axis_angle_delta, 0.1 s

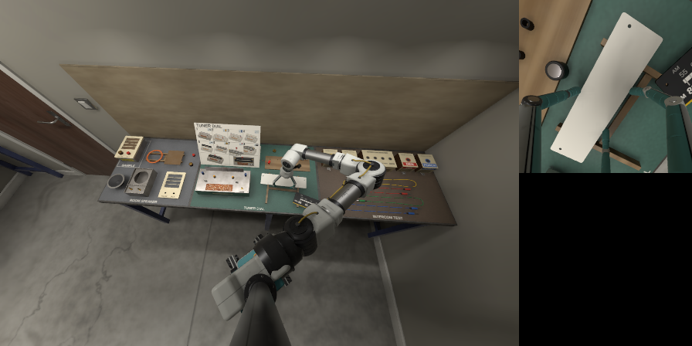R 339 -452 21, 1 -1 -100, -75 66 -1, 105, tips 0 -60 199, 50 29 199, -50 30 200. Base. Head -35 62. Camera 32 -49 1080, 38 -26 -89, -57 -82 0

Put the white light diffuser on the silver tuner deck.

position: 0.3 0.5 1.5; rotation: -0.53 -0.85 0.00 0.4; gripper: 9.0; thumb: 0.0 0.5 0.0; index: -0.3 -0.4 0.0; middle: 0.2 -0.3 0.0
head: 0.2 0.0
